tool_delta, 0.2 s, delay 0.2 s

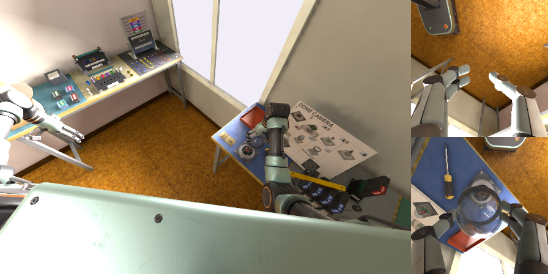R 284 642 377, 1 100 5, -100 1 1, 74, tips 0 -48 145, 12 44 147, -12 44 147. L -634 575 342, 15 99 -1, -96 15 25, 34, tips 0 26 145, 12 -25 146, -12 -25 147. Base. Camera 839, 0 85 52, 100 0 0

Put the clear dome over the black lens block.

R494508586499506495497t500501500i500499500m500499500 L499499500500500500501t500500500i500500500m500500500 B500500500
